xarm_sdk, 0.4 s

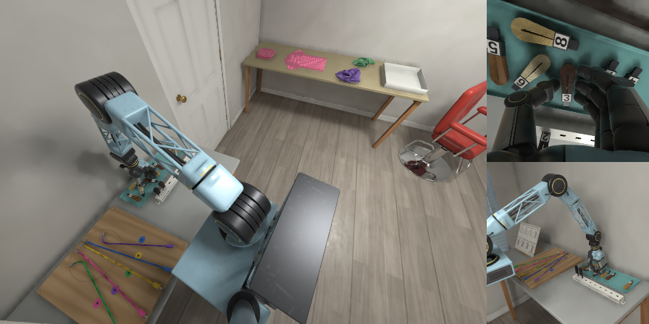R 769 -23 7, 0 0 -100, 35 -94 0, 27, tips 0 -27 175, 30 24 178, 0 24 178, -30 24 178. Base. Camera -26 141 969, 28 -50 -82, -87 -49 0
arm.set_servo_cartesian([768.8, -22.9, 7.2, 180.0, -0.1, 20.5])
arm.set_gripper_position(152)
arm.move_thumb(0.0, -26.6, 175.4)
arm.move_index(30.3, 24.1, 177.8)
arm.move_middle(0.0, 24.0, 177.9)
arm.move_ring(-30.3, 24.1, 177.8)
base.move(0.0, 0.0, 0.0)

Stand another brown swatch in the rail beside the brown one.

arm.set_servo_cartesian([768.9, -22.7, 3.0, 179.9, -0.1, 20.5])
arm.set_gripper_position(62)
arm.move_thumb(0.0, -21.5, 175.9)
arm.move_index(30.3, 17.6, 177.9)
arm.move_middle(0.0, 17.6, 178.4)
arm.move_ring(-30.3, 18.3, 178.0)
